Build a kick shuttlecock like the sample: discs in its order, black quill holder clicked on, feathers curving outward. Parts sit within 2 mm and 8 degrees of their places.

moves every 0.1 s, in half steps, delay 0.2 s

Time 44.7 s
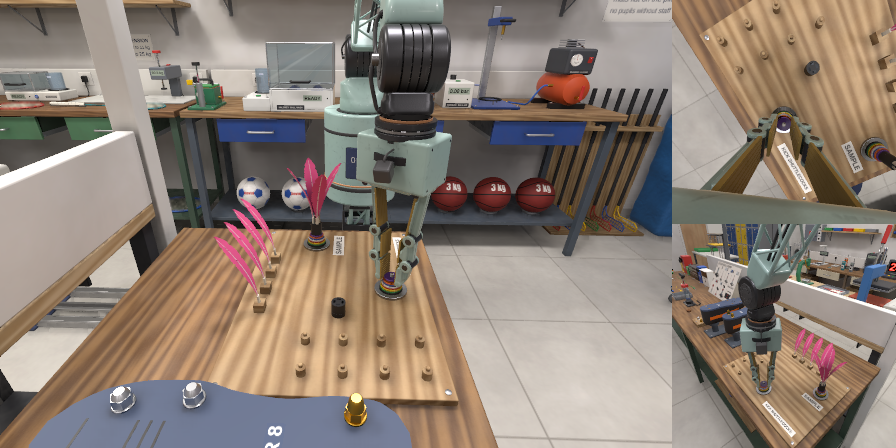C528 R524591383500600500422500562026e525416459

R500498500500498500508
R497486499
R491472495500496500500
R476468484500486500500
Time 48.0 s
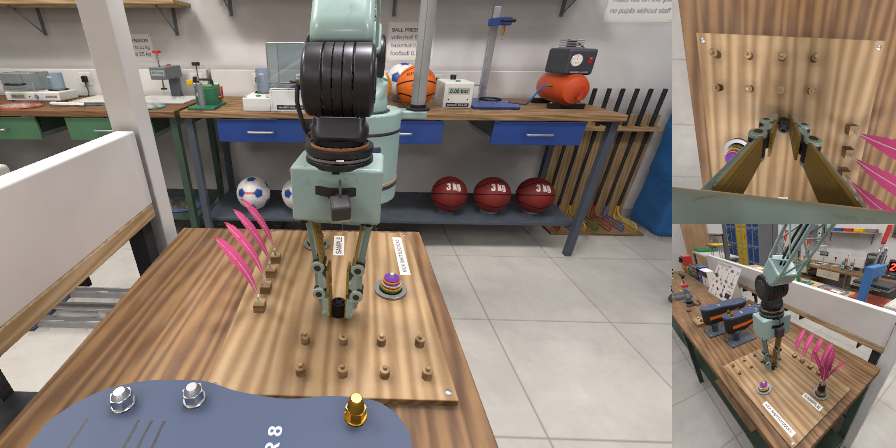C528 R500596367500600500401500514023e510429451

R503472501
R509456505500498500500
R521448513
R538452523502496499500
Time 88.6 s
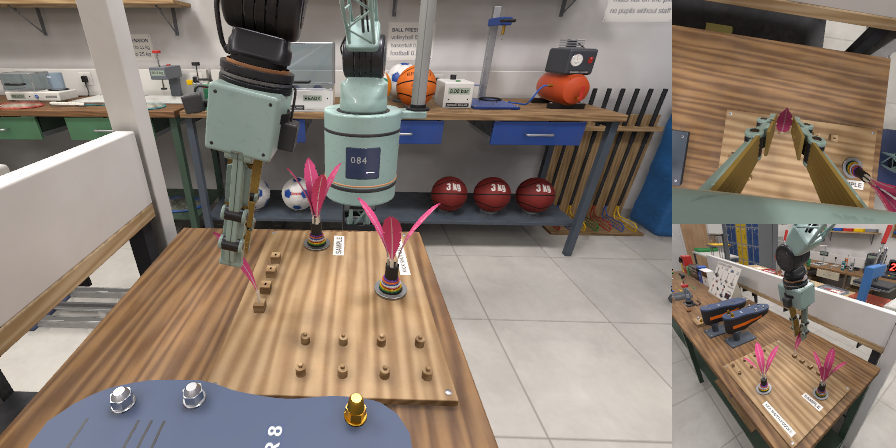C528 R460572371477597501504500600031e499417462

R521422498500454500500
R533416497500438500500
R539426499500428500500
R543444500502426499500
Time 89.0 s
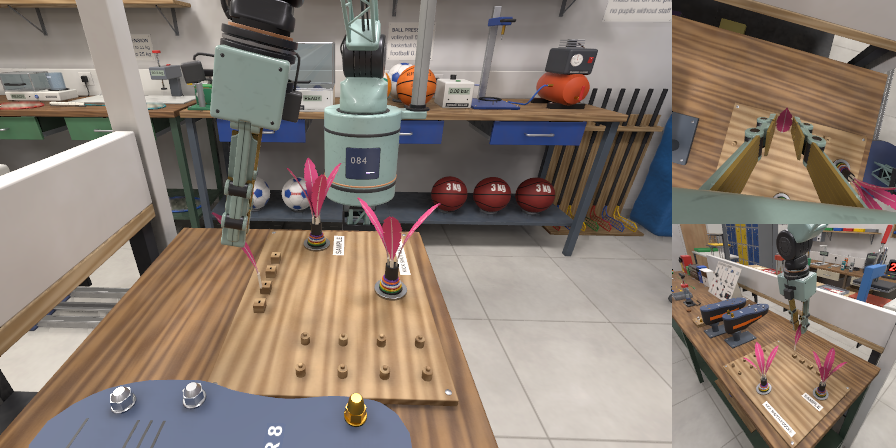C528 R462560371477597497487500599031e501409468

R546454501502428499500
R547464498502432499500
R548470500501434497500
R546474501501434497500
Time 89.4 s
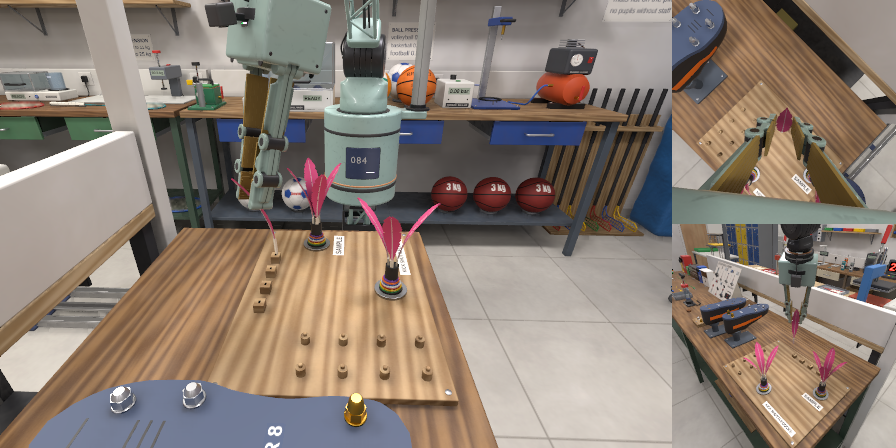C528 R471547371481597485438500578031e505397478

R546480503501436497500
R546480503501436497500
R546482503501436497500
R546484503501434497500
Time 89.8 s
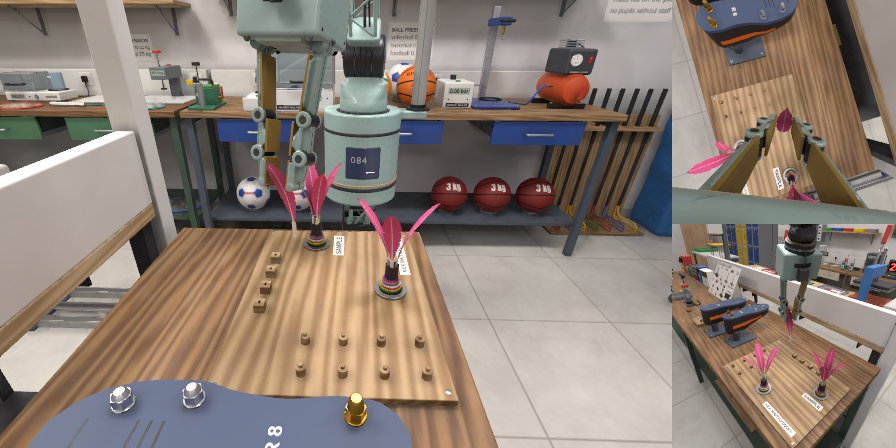C528 R481541371490597479408499539031e507391484

R549486504501434497500
R550484505501432497500
R550484505501432497500
R548484506501430497500
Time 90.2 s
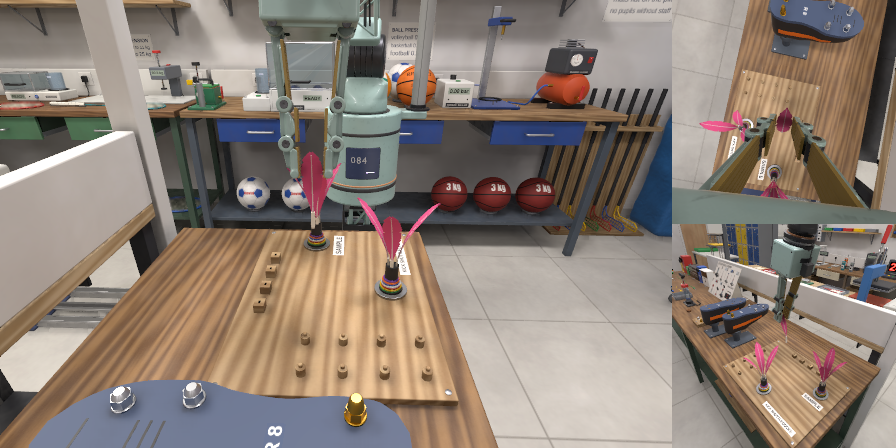C528 R492537372501597477400499492031e508388487

R549486508501428497500
R550484512501426497500
R553486513501422497500
R552486515501420497500
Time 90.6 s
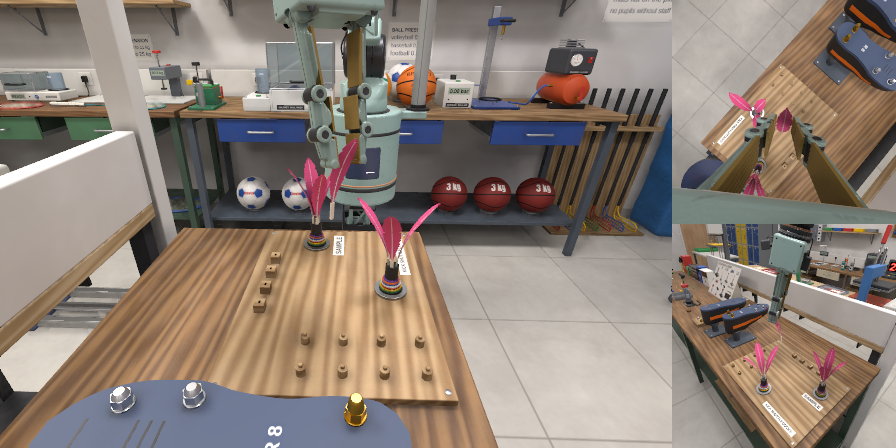C528 R502534373511597481418498443031e509387488

R553486517501418497500
R550488521503418497500
R546492522503418497500
R540502523503418497500
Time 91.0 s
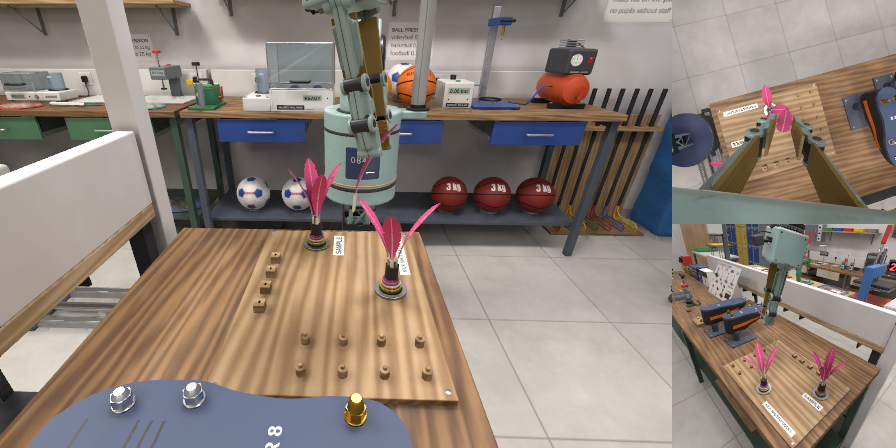C528 R513530377520598490463498407031e511388486

R535510522503418497500
R531522522503418497500
R524534521501418497500
R515550522502418499500
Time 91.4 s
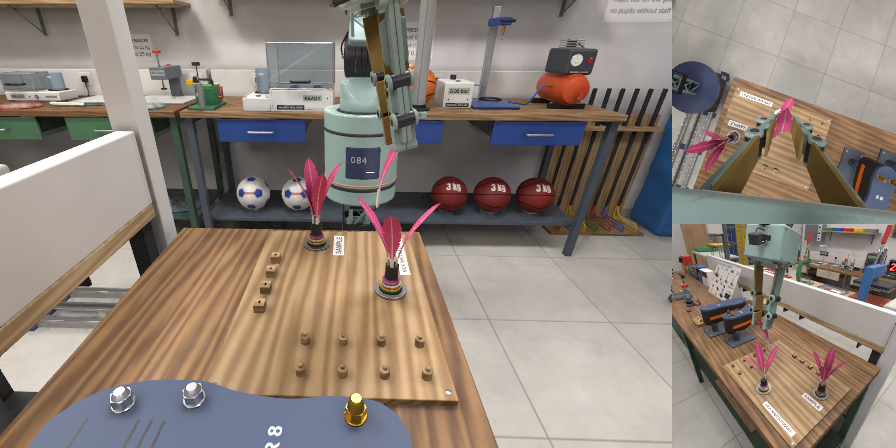C528 R522530382522597505523499403031e514392481

R509560518502422499500
R503566518503426501500
R501566517501434502500
R500564515500446500500
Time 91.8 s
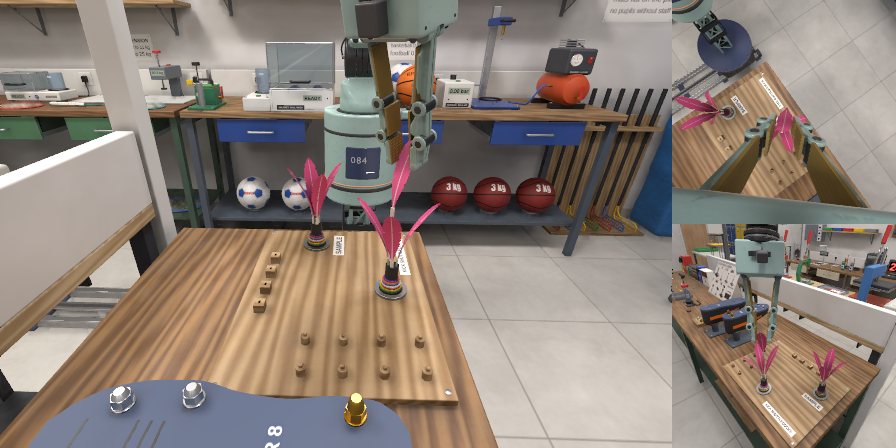C528 R526540386516597518575500433031e519399474

R498556512500460500500
R501544508498476501500
R503532507498486501500
R500518506
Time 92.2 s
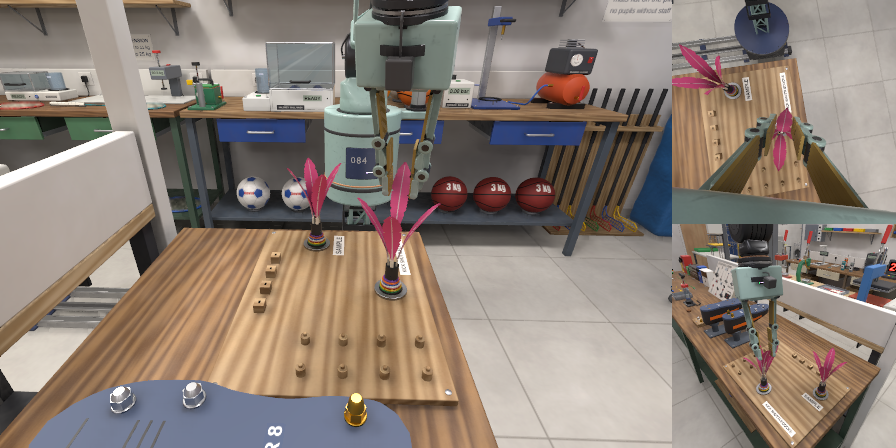C528 R526553389508597523595500469031e522406468

R499512503
hold
hold
hold
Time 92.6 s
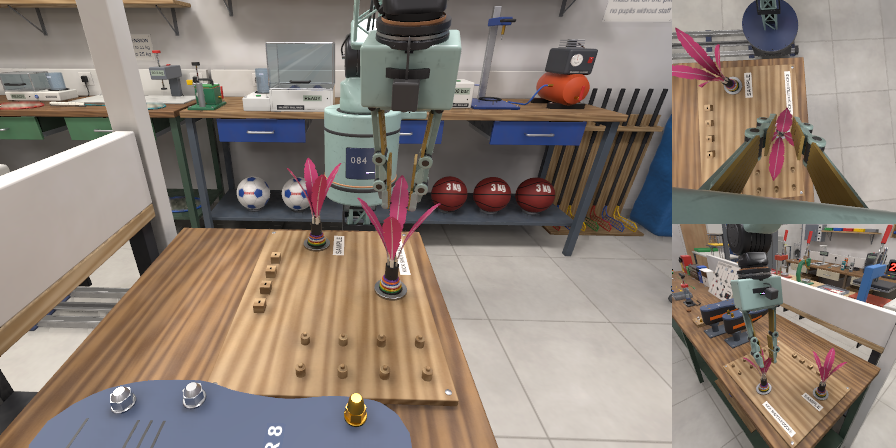C528 R526558391506597523597500475031e523407466

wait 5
R500502500
R501504502
R501506502
R501506502
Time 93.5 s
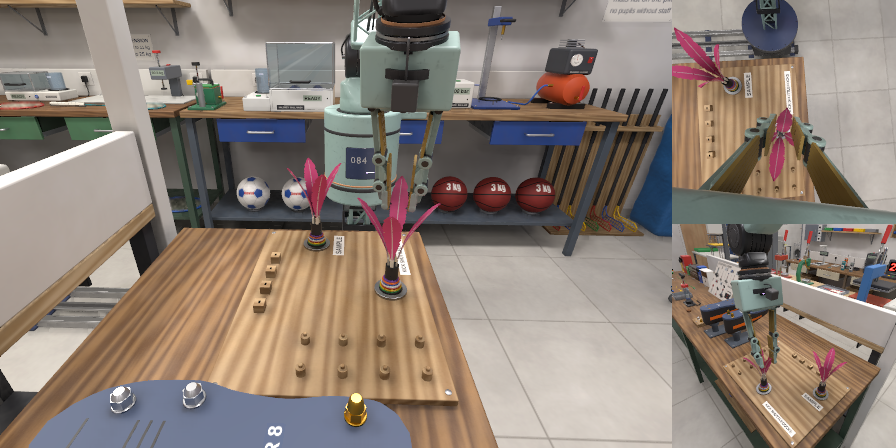C528 R526559391506597523597500475031e523407467

R500508500
R500508500
R500506500
hold
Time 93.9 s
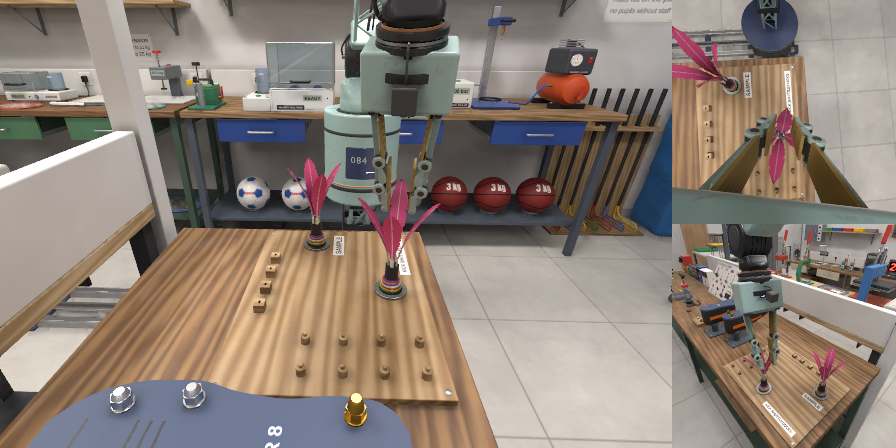C528 R526560391506597523597500475031e523407466

hold
R500506500
R500512500
R500514500
R500510500500500500503
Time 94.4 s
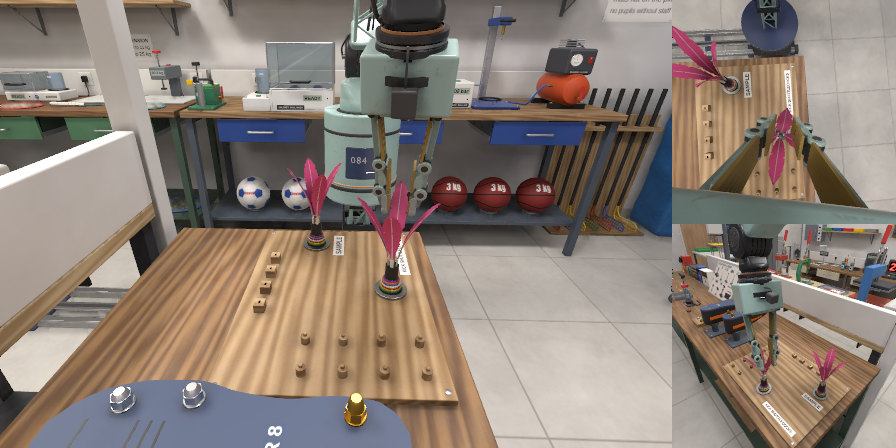C528 R526561391506597523597500475031e523408466

R500506500
hold
hold
R499498498
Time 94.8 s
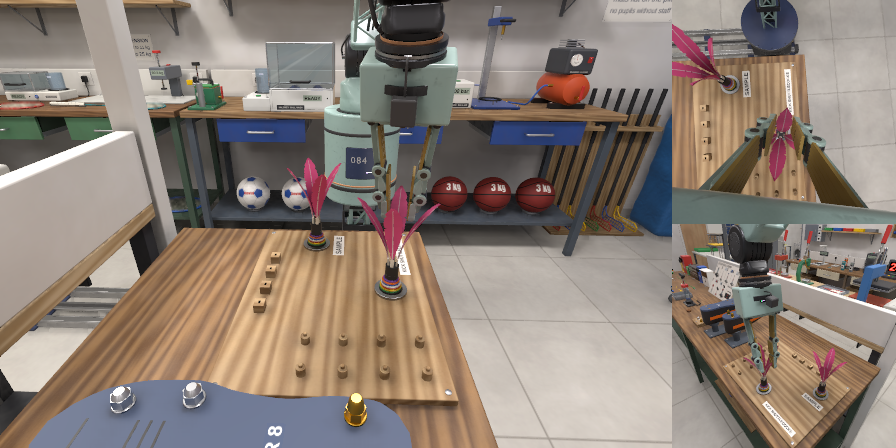C528 R526563391506597523597500475031e523409465

R499490498
R498480496
R496460491
R497444486500500500536
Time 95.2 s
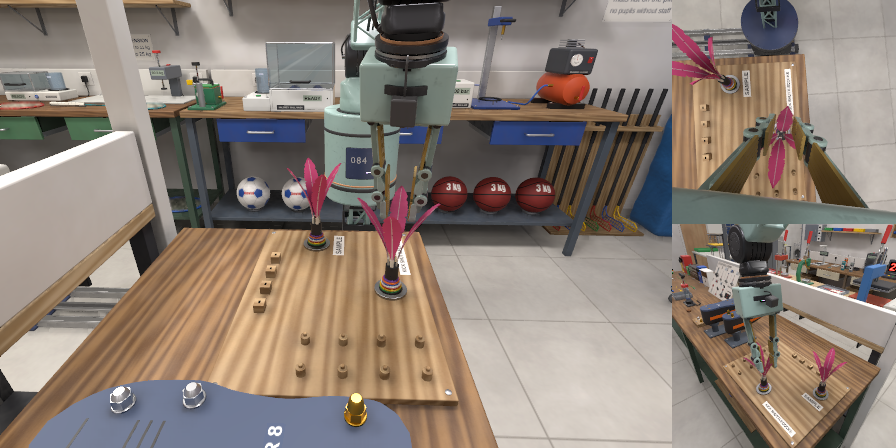C528 R526563390506597523597500475034e523409465

R496424480
R495412478
R493414479
R495426483
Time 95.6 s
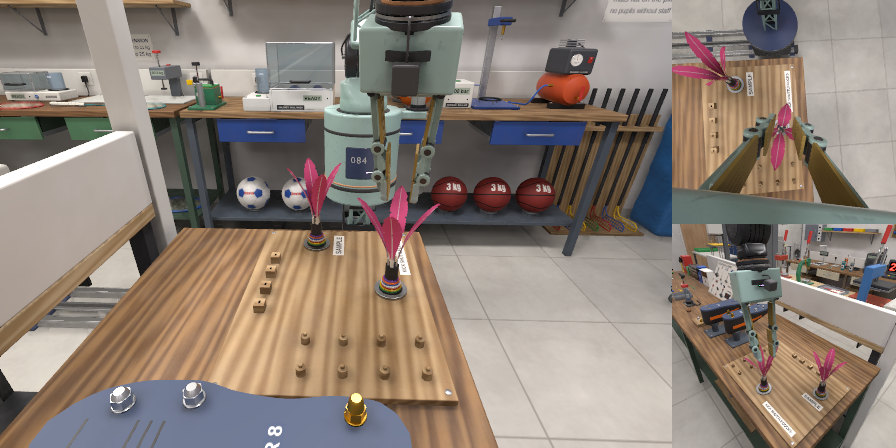C528 R525551388506597523597500475038e523405468

R497440486
R497452488
R499468492
R500480494
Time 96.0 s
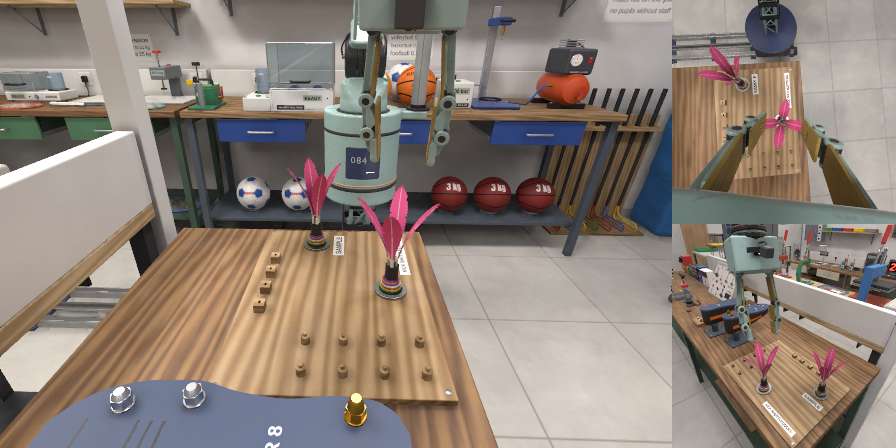C528 R524535384506597523597500475070e522401472

hold
hold
hold
hold
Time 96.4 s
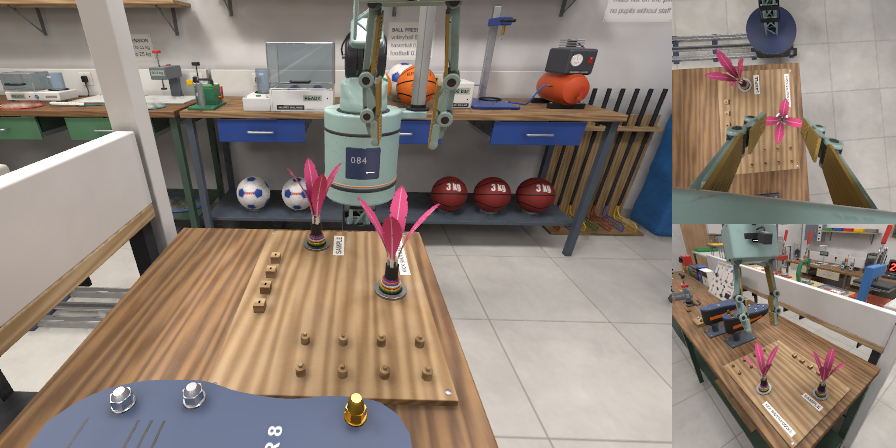C528 R524529382506597523597500475070e522401472

hold
hold
hold
hold
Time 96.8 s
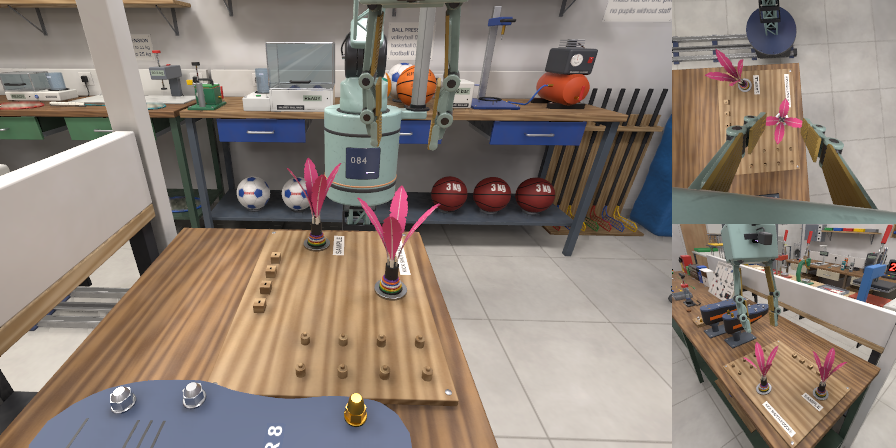C528 R524529382506597523597500475070e522401472

hold
hold
hold
hold
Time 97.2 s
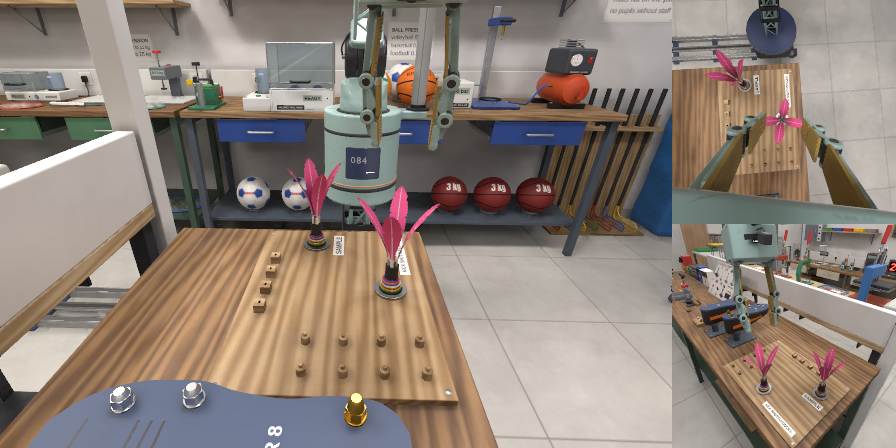C528 R524530383506597523597500475070e522401472

done
